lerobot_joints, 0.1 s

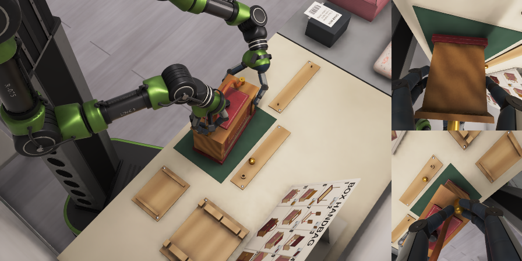R joints -35 -12 106 -9 -54 -166, 395 -17 964, 0 0 -100, -92 -40 0, 9, tips 0 -13 145, 12 12 146, -12 15 147. L joints 23 14 42 69 -72 126, 453 179 872, -26 -77 -59, 95 -33 0, 95, tips 0 57 145, 12 -55 147, -12 -55 147. Torso joints 836. Base. Camera 551 -637 2039, -15 48 -86, 97 24 -4
{"right_j1.pos": -35.1, "right_j2.pos": -12.1, "right_j3.pos": 105.9, "right_j4.pos": -9.1, "right_j5.pos": -54.4, "right_j6.pos": -165.8, "right_grip.pos": 7, "right_thumb_x.pos": 0.0, "right_thumb_y.pos": -12.5, "right_thumb_z.pos": 144.8, "right_index_x.pos": 11.5, "right_index_y.pos": 12.5, "right_index_z.pos": 146.1, "right_middle_x.pos": -11.5, "right_middle_y.pos": 15.3, "right_middle_z.pos": 146.7, "left_j1.pos": 22.7, "left_j2.pos": 14.2, "left_j3.pos": 42.5, "left_j4.pos": 69.3, "left_j5.pos": -72.2, "left_j6.pos": 125.7, "left_grip.pos": 75, "left_thumb_x.pos": 0.0, "left_thumb_y.pos": 56.9, "left_thumb_z.pos": 145.0, "left_index_x.pos": 11.5, "left_index_y.pos": -55.5, "left_index_z.pos": 146.8, "left_middle_x.pos": -11.5, "left_middle_y.pos": -55.4, "left_middle_z.pos": 146.5, "t1.pos": 835.5, "forward.pos": 0.0, "left.pos": 0.0, "turn_left.pos": 0.0}

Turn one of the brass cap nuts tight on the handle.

{"right_j1.pos": -38.4, "right_j2.pos": -11.2, "right_j3.pos": 105.2, "right_j4.pos": -21.2, "right_j5.pos": -59.2, "right_j6.pos": -146.0, "right_grip.pos": 0, "right_thumb_x.pos": 0.0, "right_thumb_y.pos": 1.4, "right_thumb_z.pos": 138.8, "right_index_x.pos": 11.5, "right_index_y.pos": 1.5, "right_index_z.pos": 142.1, "right_middle_x.pos": -11.5, "right_middle_y.pos": 2.3, "right_middle_z.pos": 141.7, "left_j1.pos": 22.7, "left_j2.pos": 14.2, "left_j3.pos": 42.4, "left_j4.pos": 69.4, "left_j5.pos": -72.2, "left_j6.pos": 125.7, "left_grip.pos": 63, "left_thumb_x.pos": 0.0, "left_thumb_y.pos": 45.2, "left_thumb_z.pos": 146.3, "left_index_x.pos": 11.5, "left_index_y.pos": -45.9, "left_index_z.pos": 148.1, "left_middle_x.pos": -11.5, "left_middle_y.pos": -45.8, "left_middle_z.pos": 147.8, "t1.pos": 835.6, "forward.pos": 0.0, "left.pos": -0.2, "turn_left.pos": 0.0}
